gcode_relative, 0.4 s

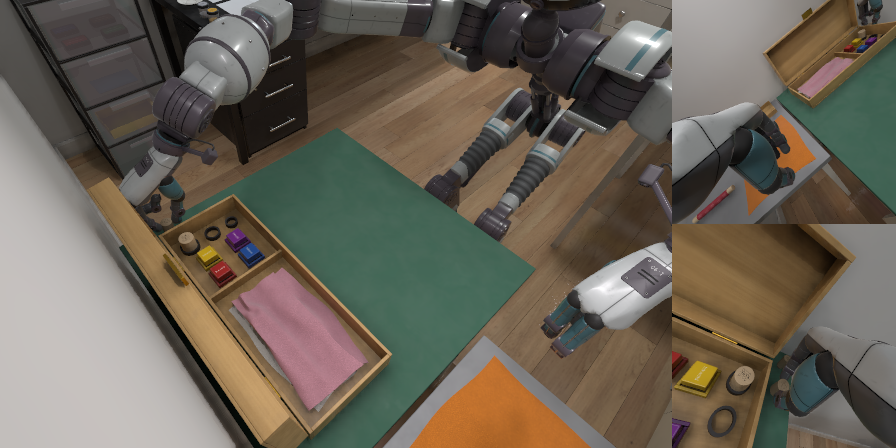R 1044 -275 40, 0 -1 -100, 99 -17 0, 9, tips 21 36 154, 23 76 155, 8 54 91. L 715 401 154, -1 0 -100, -98 21 1, 26, tips 21 -35 153, 30 -81 155, 6 -82 155. Base. Camera 1132 333 675, -43 -45 -78, -74 68 2

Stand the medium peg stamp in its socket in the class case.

T1 G91 G1 X-14.0 Y1.9 Z49.0 A0.0 B0.0 C0.0 S0.0
T1 M100 (thumb) 0.0 1.8 -1.1
T1 M100 (index) 0.8 -1.2 -0.5
T1 M100 (middle) 1.1 0.2 -3.1
